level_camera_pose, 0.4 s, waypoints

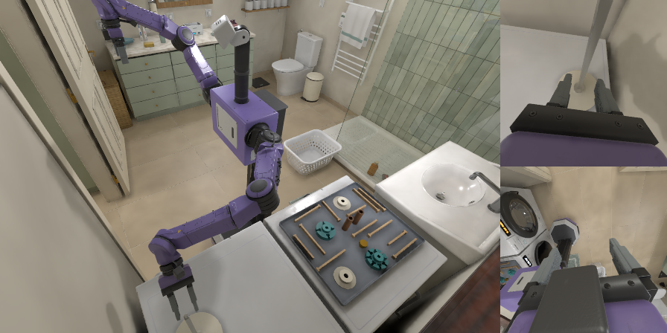R -561 442 1132, 0 100 0, -54 0 84, 94. L -160 832 218, 36 62 -70, -89 0 -46, 44. Base. Camera 1022, 3 70 71, 100 -4 0
R360610533500600500446500584094 L460708304536562430411500454044 B500500500

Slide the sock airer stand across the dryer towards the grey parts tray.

L461733301542561433415500447044
